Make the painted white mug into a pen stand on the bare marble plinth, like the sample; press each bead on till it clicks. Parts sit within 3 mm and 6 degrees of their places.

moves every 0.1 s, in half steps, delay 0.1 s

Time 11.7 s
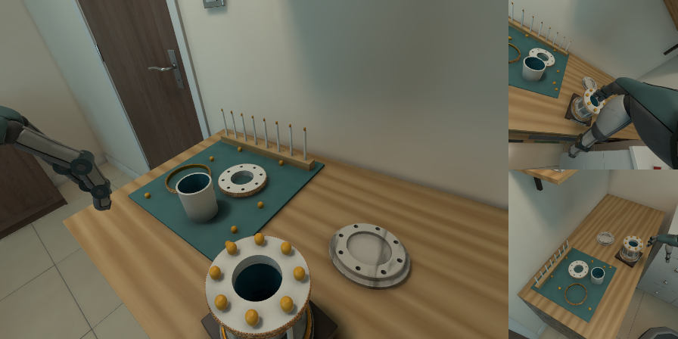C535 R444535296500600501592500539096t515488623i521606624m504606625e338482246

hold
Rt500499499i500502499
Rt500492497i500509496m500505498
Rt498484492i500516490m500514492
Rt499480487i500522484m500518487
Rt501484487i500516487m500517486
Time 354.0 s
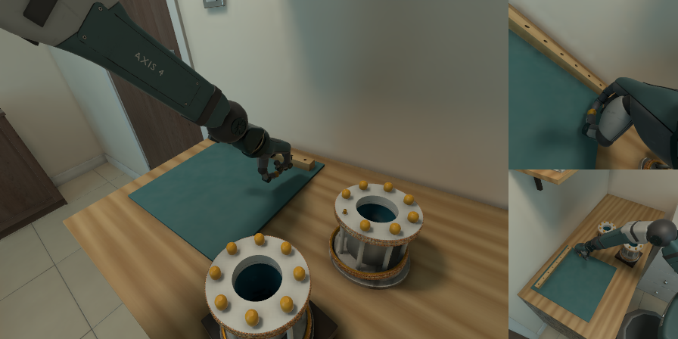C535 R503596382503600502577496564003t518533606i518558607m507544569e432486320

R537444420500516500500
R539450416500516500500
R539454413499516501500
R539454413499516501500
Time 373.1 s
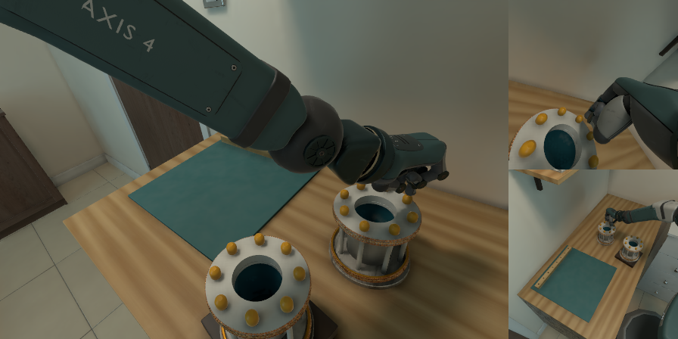C535 R551569329534593516591464519000t521544580i518546623m506544574e440477292

R500502503500500500500i500499500
Ri499501500
R500500500
R500502500
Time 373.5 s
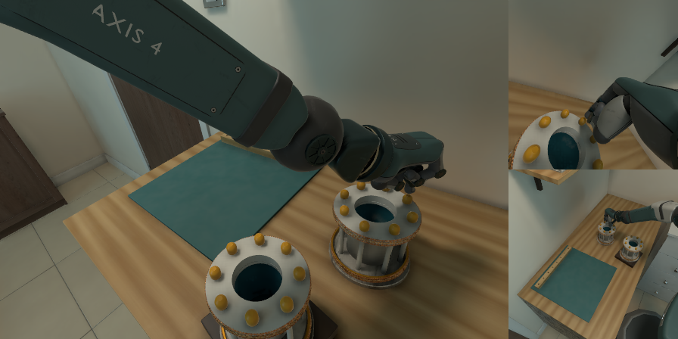C535 R551569330534593516591464519000t521544580i518546624m506544574e440478292

R500506497i500502501
R500510497i500502501
R501512499
R500512500
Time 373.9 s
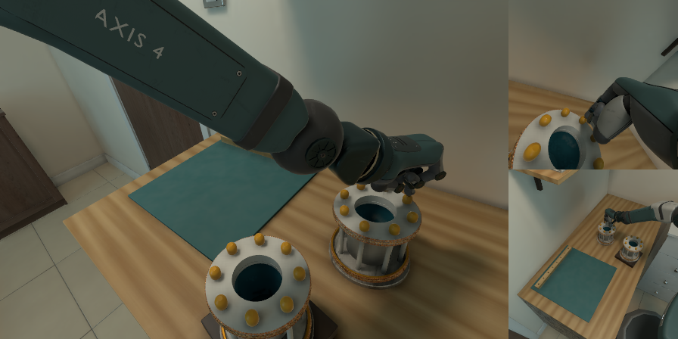C535 R551570330534593516591464519000t521544580i518547624m506544574e441478292

R500510500
R499512501i499501500
R500516500500500503500
R500520500498500507500
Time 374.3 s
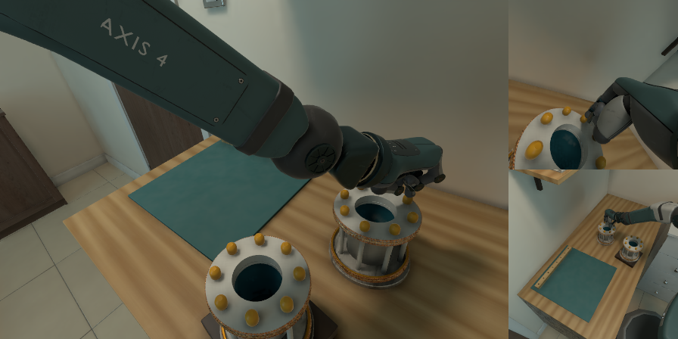C535 R551571330534593516591463519000t521544580i517547624m506544574e441479293

R500522500497500508500i499502501
R500526500497500508500
R500532500498500510500i499503501
R500532500498500510500
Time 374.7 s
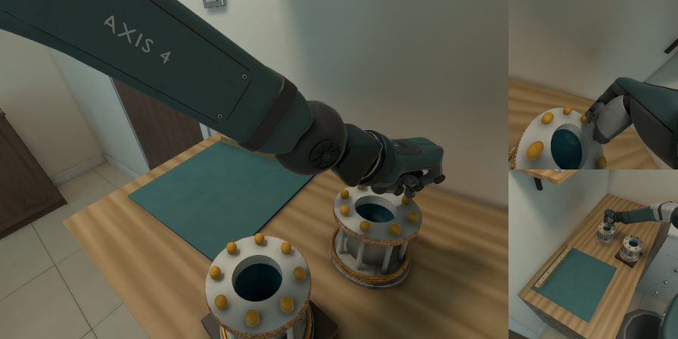C535 R551572330531594516592466519000t521544580i517548625m506544574e442480293

R499534499497500508500i500499500
hold
R499534499i500498499
hold
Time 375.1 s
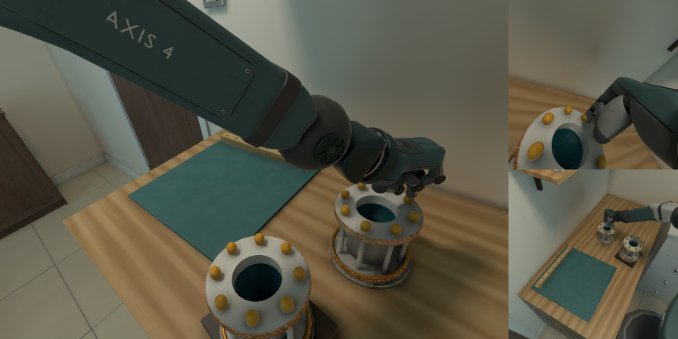C535 R551572330529594515593468519000t521544580i517550625m506544574e442480293

Ri500498499
Ri500497499
R499526499499500501500
R499508499500500494500
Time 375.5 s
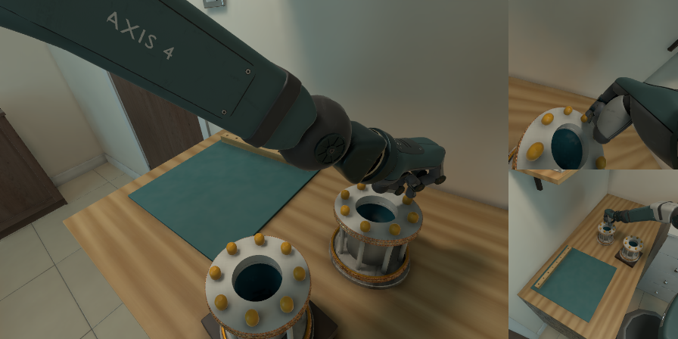C535 R551572330529594515593468519000t521544580i517549625m506544574e442480293

R496492501502500490500i500497499
R493482510502498493500i500498500
R488478519500496497500i500498500
R481488532500494500500i500501500
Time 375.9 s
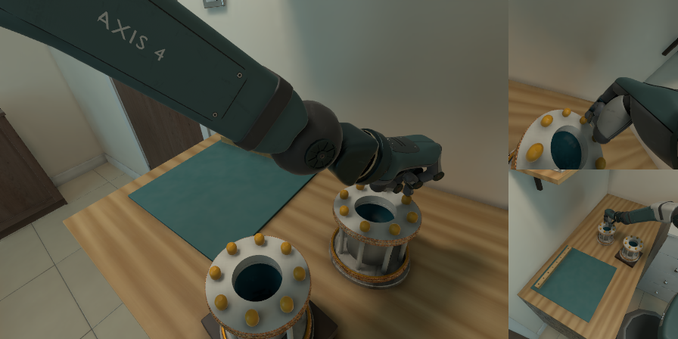C535 R550570331534593517591463519000t521544580i517546624m506544574e440478293

R479498536500494500500
R484504529500494500500
R490506518
Ri500501501
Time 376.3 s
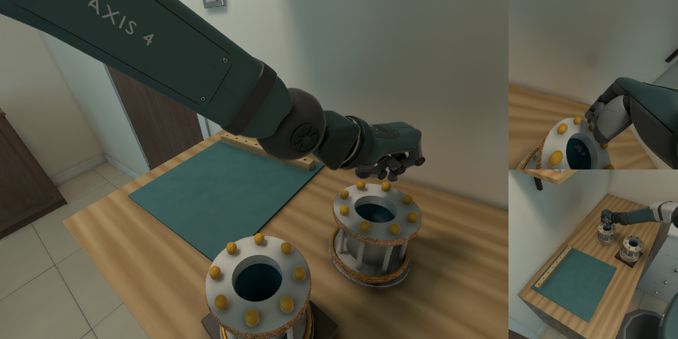C535 R546568338533593518590463523000t521544580i517547624m506544574e438477295

R498502504
hold
hold
R499508501
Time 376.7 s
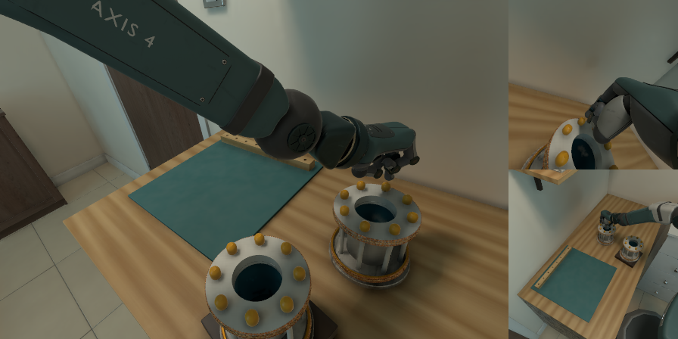C535 R546569339533593518590463524000t521544580i517548625m506544574e438477295

R497512500
R499514499
R500510500
R500508500
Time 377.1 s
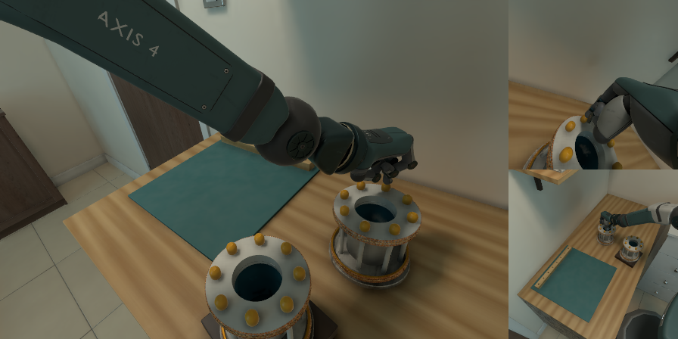C535 R546571339533593518590463524000t521544580i517548625m506544574e439478296

R500510500
R500514500498500504500
R500516500498500507500
R500520500498500507500i500499500
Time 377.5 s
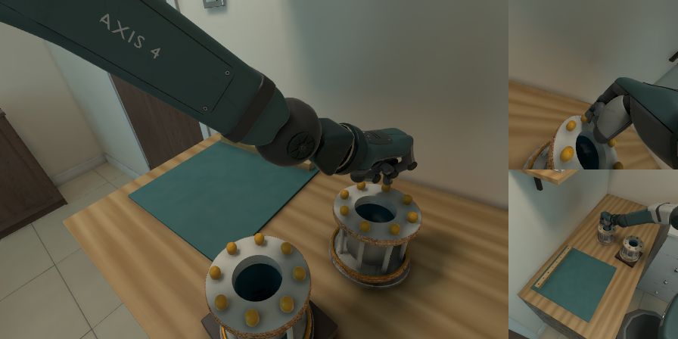C535 R546571339532593518590464524000t521544580i517549625m506544574e439478296

R500524500497500508500
R500528500496500510500
R500532500496500510500i499499500
hold
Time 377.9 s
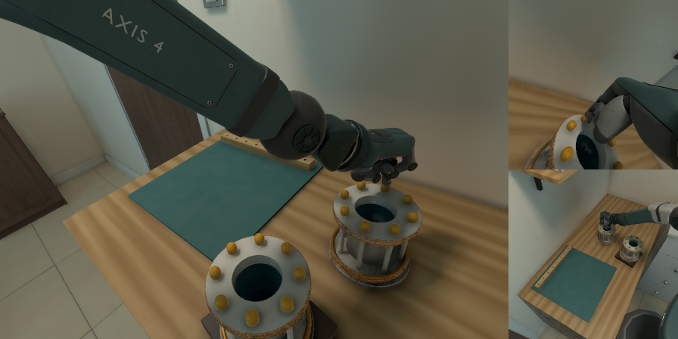C535 R546571339529594517592468524000t521544580i517548624m506544574e440478296

hold
hold
Ri500497499
R499530499498500504500i500497499
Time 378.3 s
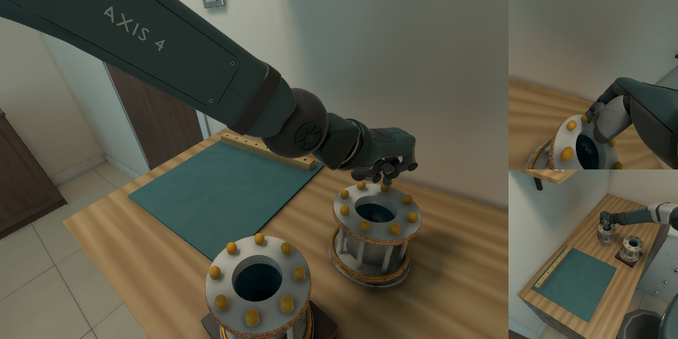C535 R546572339528595517592469524000t521544580i517549625m506544574e440479296

R499516499500500497500
R499498499502500490500
R492486500503500492500
R483478502502498496500
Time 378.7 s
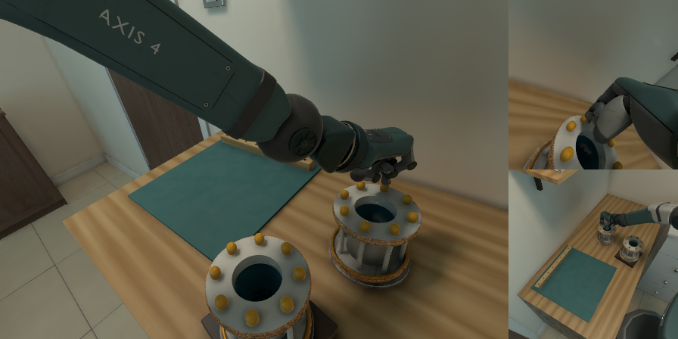C535 R546571339532593518590464524000t521544580i517547624m506544574e439478296

R469484508i500501500
R460494510500496500500
R464504509
R476506506500498500500i500500501
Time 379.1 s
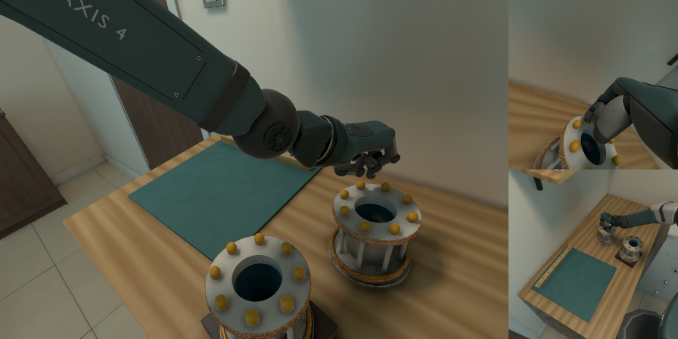C535 R539568340533593519589463526000t521544580i517547624m506544574e435473295

R487504504i500499500
Ri500501500
Ri500501500
hold
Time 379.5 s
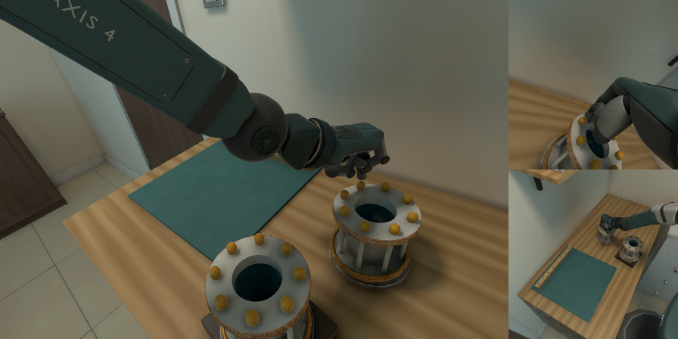C535 R536569341532593519589463526000t521544580i518546624m506544574e434472296

R501502501i500502501
R503506500i500502501
R503512500499500501500
R501512499i499501500
R500512500
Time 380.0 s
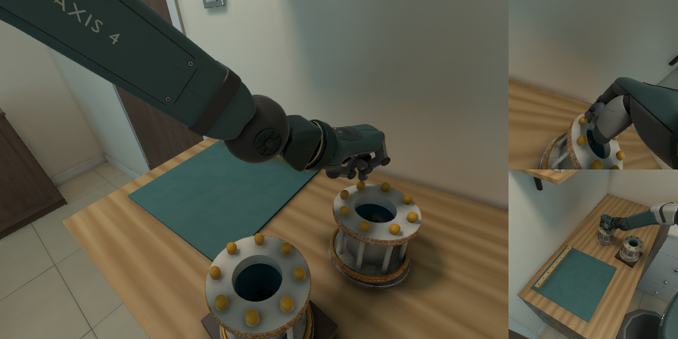C535 R537570341532593519589464526000t521544580i518547624m506544574e435473296

R499510499
R499510499i500499500
R500512500499500501500i500499500
R500516500498500504500
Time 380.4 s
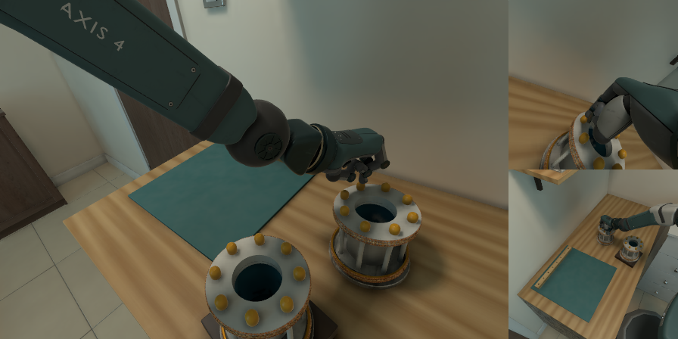C535 R537571341532593519589464526000t521544580i517548625m506544574e435474296

R500520500498500507500i500499500
R500522500497500508500i500499500
R500526500496500510500
R500530500496500510500
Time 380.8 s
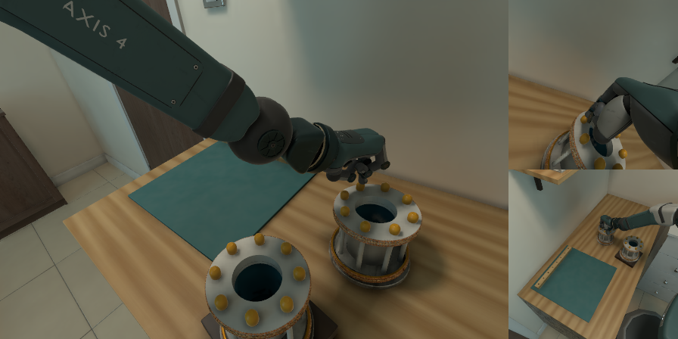C535 R537571341530594518590466527000t521544580i517548625m506544574e435474296

hold
hold
hold
R499514499500500497500
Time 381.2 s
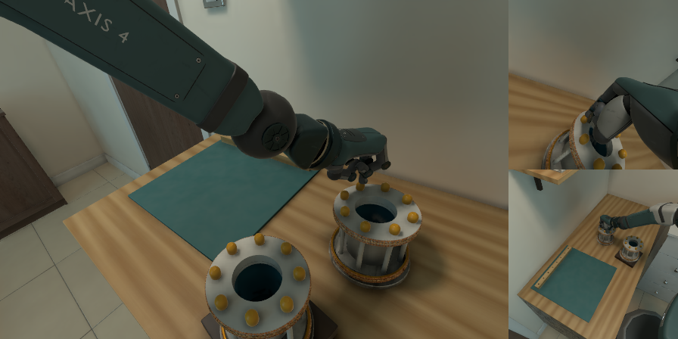C535 R537571341527595517591469527000t521544580i517548625m506544574e436474296

R496496498502500490500
R492486494503500492500
R483480488
R472486482
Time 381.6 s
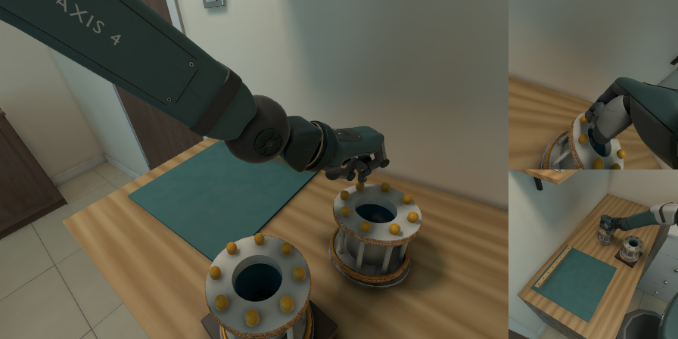C535 R536570341532593519590464527000t521544580i517548624m506544574e434472296

R464496479
R469502482500500500500
R479506487
R490504493500500500500
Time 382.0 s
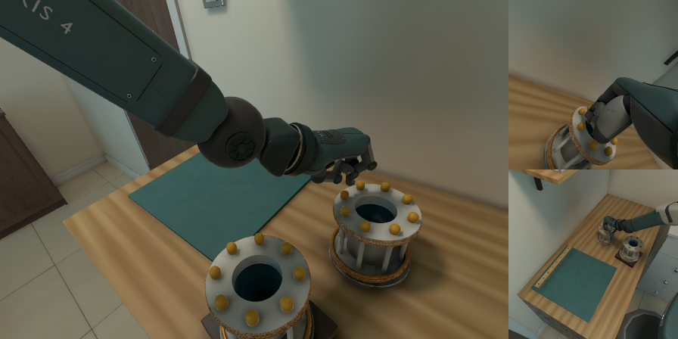C535 R530568337532593519589464526000t521544580i517547624m506544574e430468294

hold
hold
hold
R500508500
R499512499
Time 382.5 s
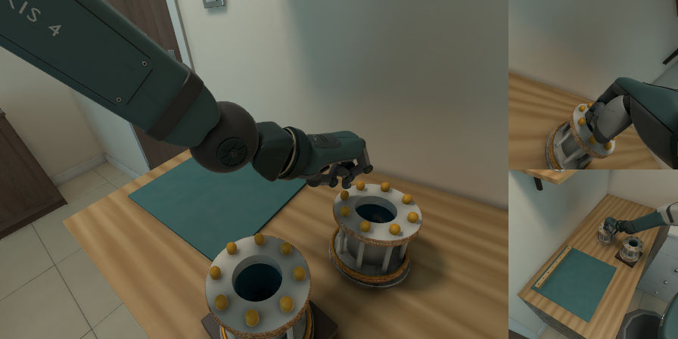C535 R528569336532593519589464526000t521544580i517547624m506544574e430468294

R499514499
R500510500
R500508500
R500510500
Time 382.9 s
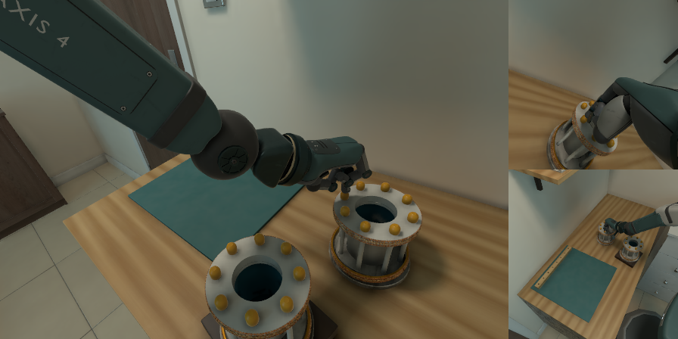C535 R528571336533593519589463526000t521544580i517547624m506544574e431468294

R500512500500500503500
R500516500498500507500
R500520500497500508500
R500522500497500508500
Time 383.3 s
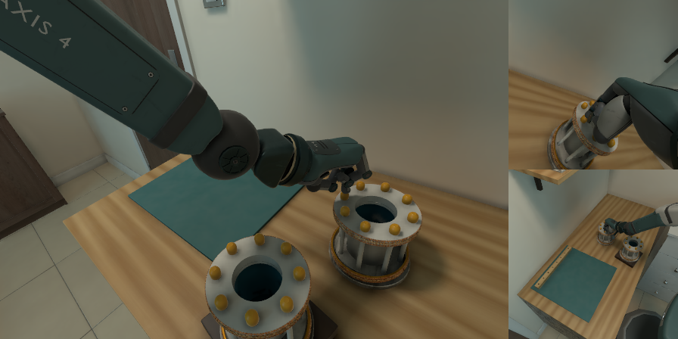C535 R528571336531593518590465526000t521544580i517547624m506544574e431469294

R500526500496500510500
R500528500496500510500
R499530499
hold
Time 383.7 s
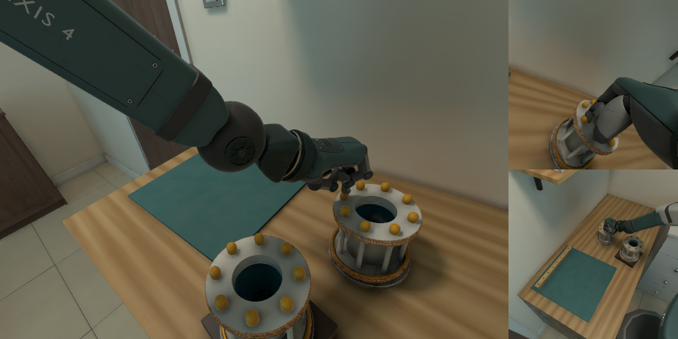C535 R528572336527595517591469526000t521544580i517548624m506544574e431469294

hold
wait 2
R499518499502500496500
R499508499503500489500
R499508501
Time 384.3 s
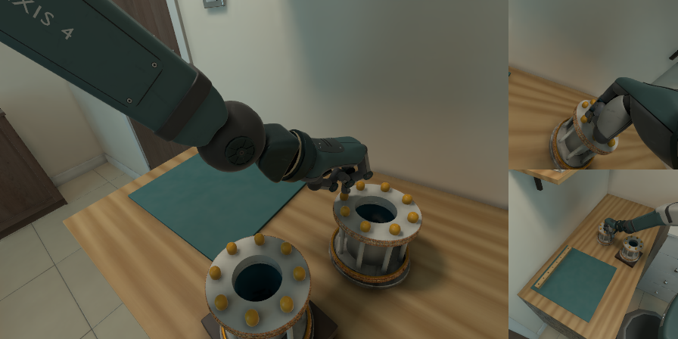C535 R528571336529594518591467526000t521544580i517548624m506544574e431469294

R500506503500500497500
R500502503500500500500
R500496500
R499486490
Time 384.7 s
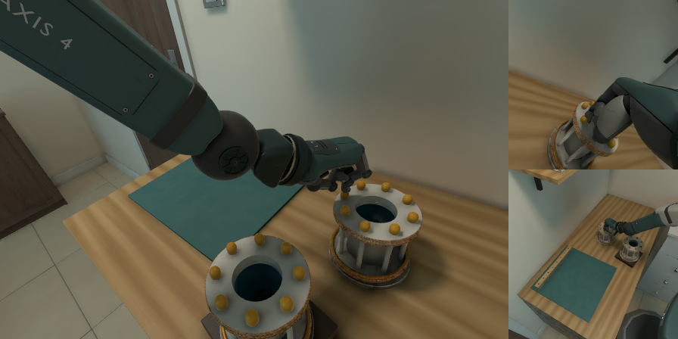C535 R528571336532593519589463526000t521544580i517548624m506544574e431469294

R496480479500502500500
R492486466500506500500
R490496457500506500500
R492504463500506500500
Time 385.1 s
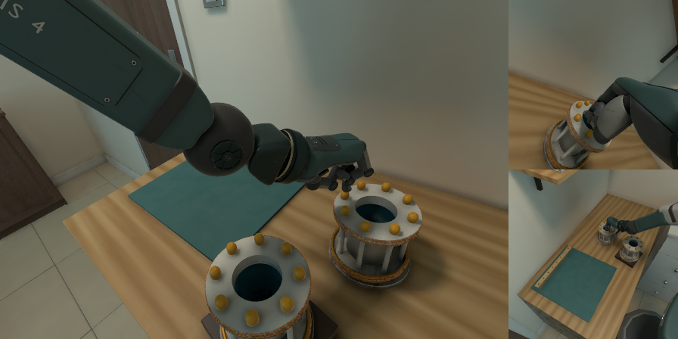C535 R527568332533593518590464524000t521544580i517547624m506544574e428466292

R495506474
R499504487500502500500
R500502494
hold
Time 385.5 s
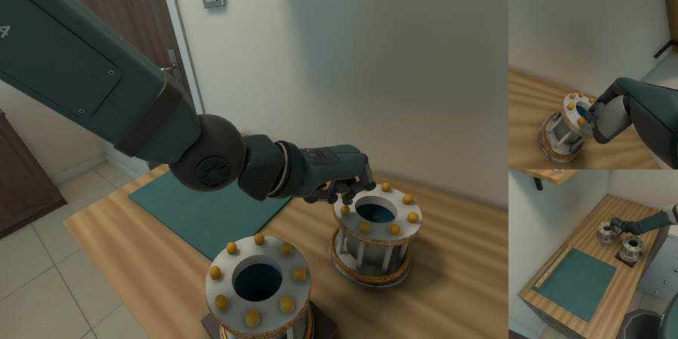C535 R526569327533593517591464521000t521544580i517547624m506544574e428465290

hold
R500506503
R500512503
R501514501
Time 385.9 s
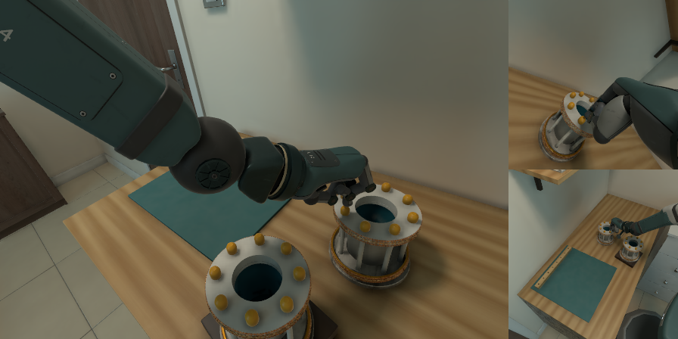C535 R526570327533593517591464521000t521544580i517547624m506544574e428465290

R500512500
R500508500
R499510501
R500514500498500504500
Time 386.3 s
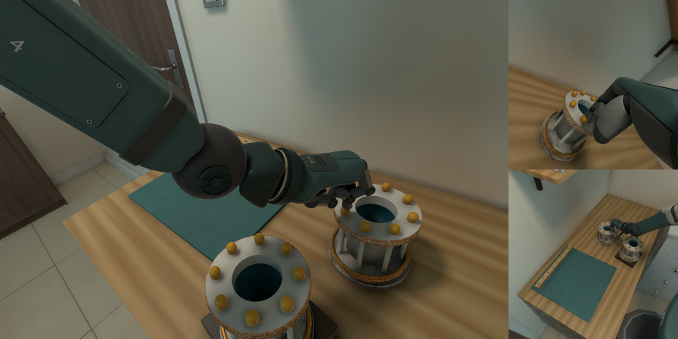C535 R526571327534593517591463521000t521544580i517547624m506544574e429466290

R500516500498500507500
R500520500497500508500
R500524500496500510500
R500528500497500511500
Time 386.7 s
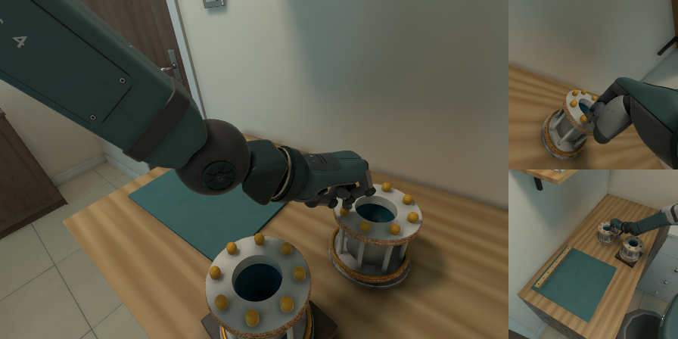C535 R526572327530594517592466521000t521544580i517548624m506544574e429466290

R500530500497500511500
hold
hold
hold
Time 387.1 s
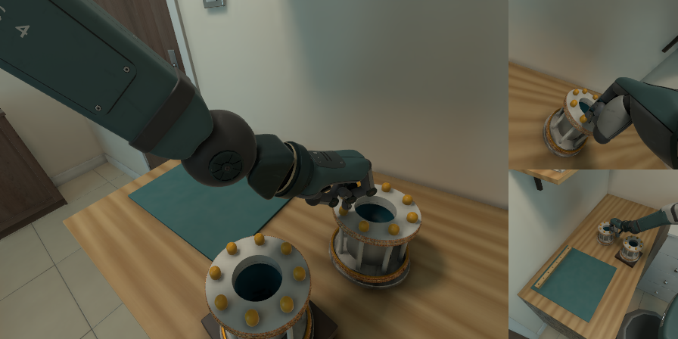C535 R526572327527595516593470521000t521544580i517547624m506544574e429466291

hold
R499532499
R499526499499500499500
R497514497502500490500
R496508498503500489500
R497508500
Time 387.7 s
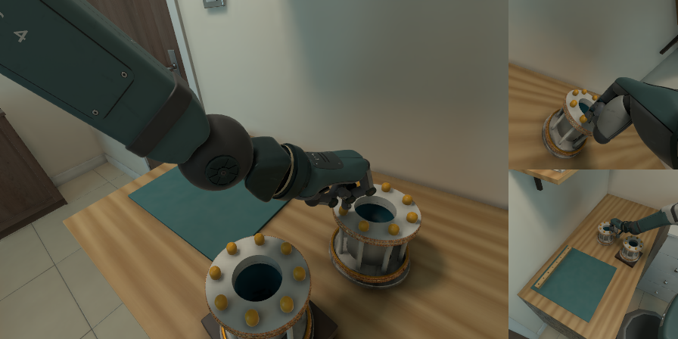C535 R526571327530594517592467521000t521544580i517547624m506544574e429466290

R497506500
R497500500
R500492500
R504484499
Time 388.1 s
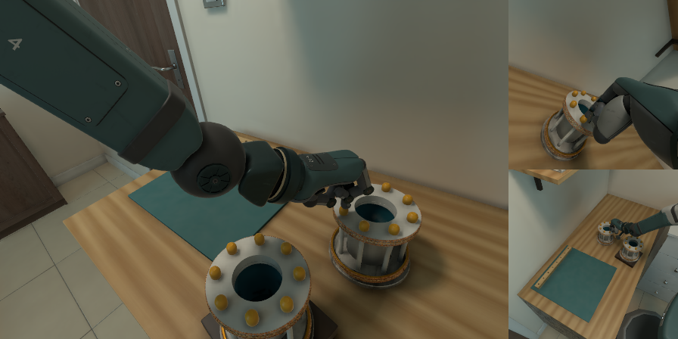C535 R525571327533593517591464521000t521544580i517547624m506544574e429466290

R504482499i500501500
hold
hold
hold
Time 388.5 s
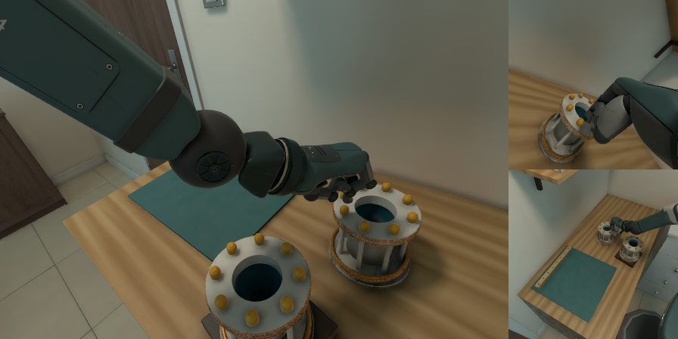C535 R526568327533593517591464521000t521544580i517548624m506544574e427465290

R500510500499500499500
R497518500
R499518501
R499514501500500500500
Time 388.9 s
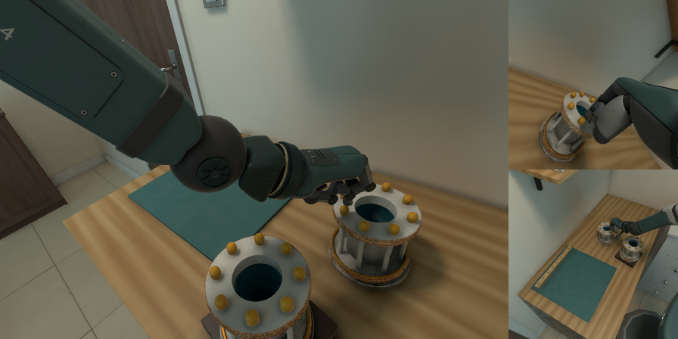C535 R526570327533593517591464522000t521544580i517548624m506544574e429466290

R499510501i499503501
R499508501500500500500
R500512500i499503501
R499516499500500503500
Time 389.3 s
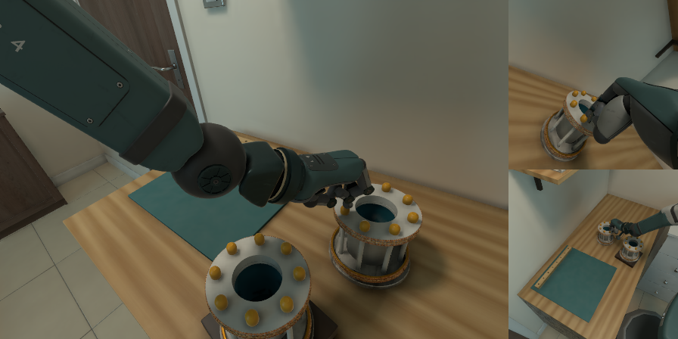C535 R526571327534593517590463522000t521544580i517551625m506544574e429466291

R499520499498500504500
R500522500497500506500i500499500
R500526500498500507500i500497499
R500530500498500507500
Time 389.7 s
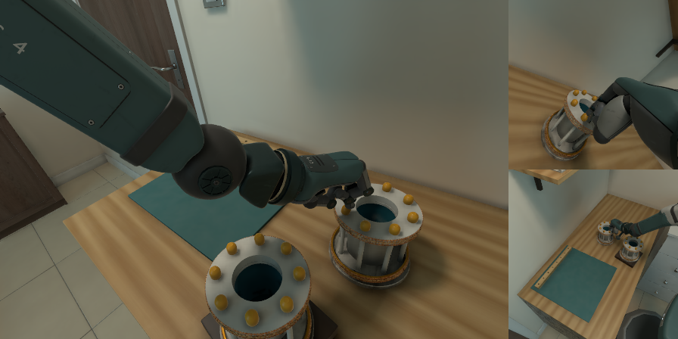C535 R526572327532593517591464522000t521544580i516553626m506544574e430467291

Ri501494498
R499530499497500506500i501493498
Ri501492498
Ri501492497
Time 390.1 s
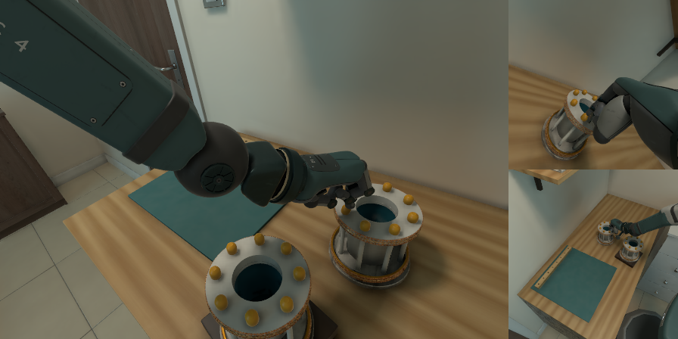C535 R526572327532593517591465521000t521544580i516553626m506544574e430467291

Ri501492497
Ri501493497
R500528500i501495498
R499514499499500501500i500499499
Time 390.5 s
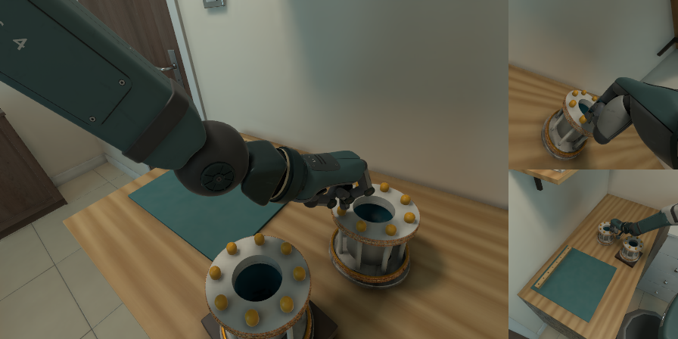C535 R526572327531593517591465521000t521543580i518544623m506544574e429467291

R499498499500500497500
R504486504500498494500
R514480515i500501500
R526484533500496500500i499503501
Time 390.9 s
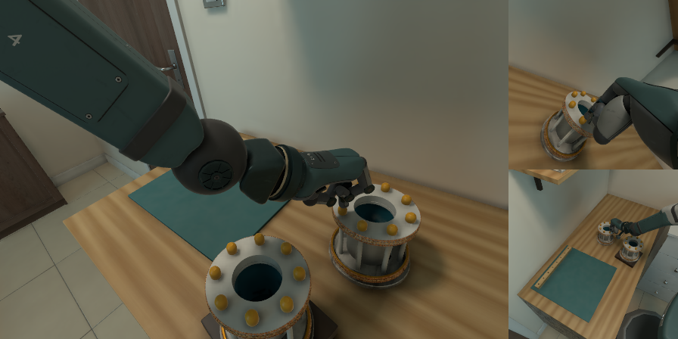C535 R526570327533593517591464522000t521543580i518544623m506544574e428466290

R538494549500494500500i499505502
R541500552500494500500
R534502545500496500500i500502501
R523504530
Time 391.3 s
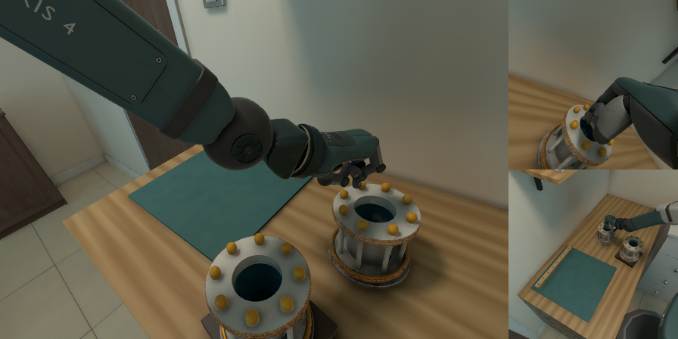C535 R533568336532593518590464525000t521544580i517547624m506544574e432469294

R515504522501498499500
R508504512
hold
hold
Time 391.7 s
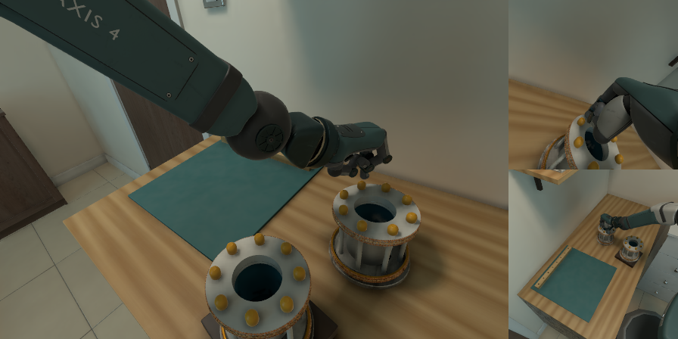C535 R537569341532593519589464526000t521544580i518547624m506544574e434473296

R496506498
R493512498
R494514500
R499512501
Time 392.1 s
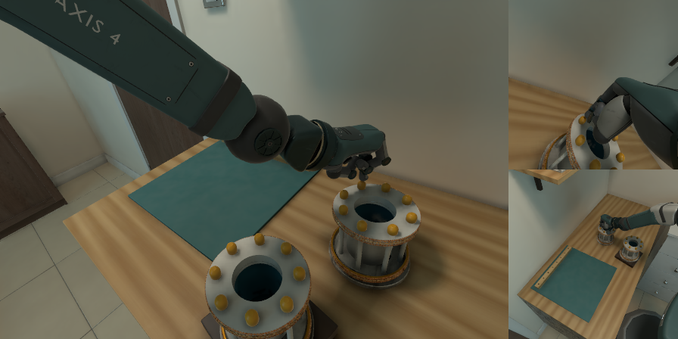C535 R537570341532593519589463526000t521544580i518547624m506544574e434473296

R500510500
R499510499
R499514499499500501500i499500500
R500518500498500504500
